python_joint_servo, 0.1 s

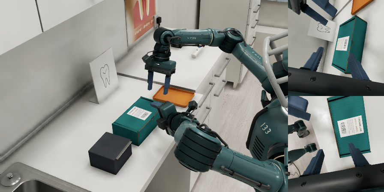R joints 117 35 -98 77 -62 90 -35, 526 -155 174, 5 25 -97, 98 -20 0, 60. L joints 131 26 -128 123 11 -34 41, 492 -36 148, 69 -65 -32, -36 7 -93, 60. Torso joints 272. Base. Camera 189 895 867, 30 -78 -55, -94 -33 -4
right.servo_j([2.042, 0.607, -1.713, 1.343, -1.075, 1.577, -0.610])
right.gripper.move(0.060)
left.servo_j([2.283, 0.446, -2.232, 2.149, 0.189, -0.594, 0.707])
left.gripper.move(0.060)
torso.move(0.272)
base.move(0.000, 0.000, 0.000)

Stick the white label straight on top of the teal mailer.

finish()
